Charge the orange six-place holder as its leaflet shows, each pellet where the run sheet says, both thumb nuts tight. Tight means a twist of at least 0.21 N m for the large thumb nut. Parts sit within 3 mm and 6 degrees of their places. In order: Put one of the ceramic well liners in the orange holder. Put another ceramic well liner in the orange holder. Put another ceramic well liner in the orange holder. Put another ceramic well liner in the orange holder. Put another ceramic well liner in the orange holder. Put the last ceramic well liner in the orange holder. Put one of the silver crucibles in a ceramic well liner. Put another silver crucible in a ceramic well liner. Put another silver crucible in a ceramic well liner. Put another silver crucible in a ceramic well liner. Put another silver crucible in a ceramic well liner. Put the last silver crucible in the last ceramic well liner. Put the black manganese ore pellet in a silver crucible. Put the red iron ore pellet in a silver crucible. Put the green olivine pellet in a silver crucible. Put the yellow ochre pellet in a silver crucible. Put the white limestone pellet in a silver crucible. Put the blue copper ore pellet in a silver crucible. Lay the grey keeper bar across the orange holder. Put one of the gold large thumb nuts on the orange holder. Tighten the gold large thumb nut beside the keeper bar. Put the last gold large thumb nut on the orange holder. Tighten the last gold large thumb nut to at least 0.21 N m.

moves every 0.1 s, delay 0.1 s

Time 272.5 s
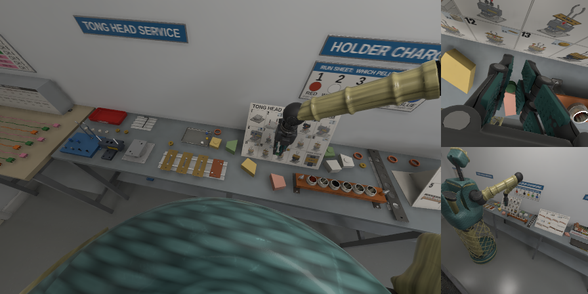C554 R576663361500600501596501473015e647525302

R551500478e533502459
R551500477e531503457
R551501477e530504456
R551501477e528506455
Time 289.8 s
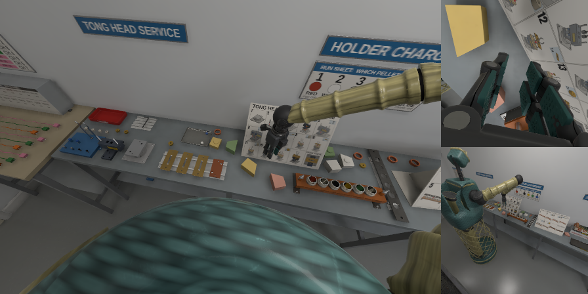C554 R557664364500600500587500549028e634532317

R450501522501512500500e461505531
R450500522501511500500e460505529
R450500522501511501500e458505527
R450501522501511501500e458506525
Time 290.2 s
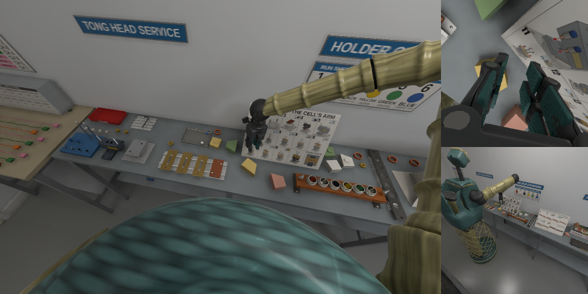C554 R535665373501600500594499533028e616535331

R450500522501512500500e458507523
R450500522500512500500e457508522
R450501522500511500500e457509520
R451501522501511500500e456509518
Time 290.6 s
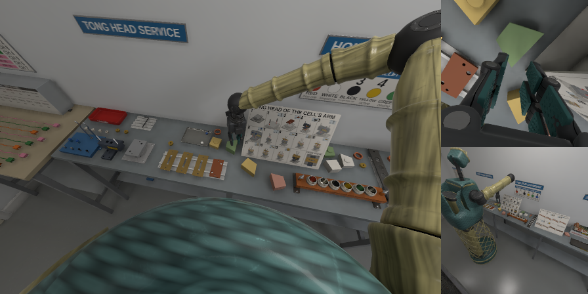C554 R514665383501600499599500516028e597538340

R450502521501511501500e456510516
R451503521501511501500e457512514
R452505521501512500500e456515513
R455509520501511500500e458516511
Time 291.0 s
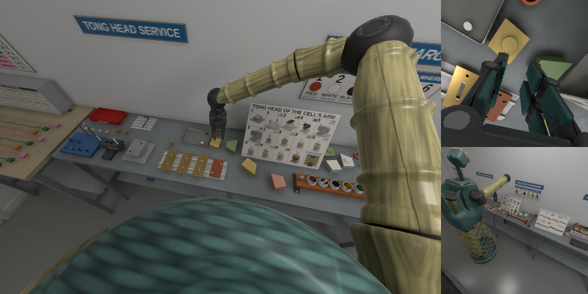C554 R492666392500600499600500499028e577544347

R459513518501510500500e461518509
R467516514501508500500e467519507
R475519511501507500500e473518505
R486520507501505501500e482516504
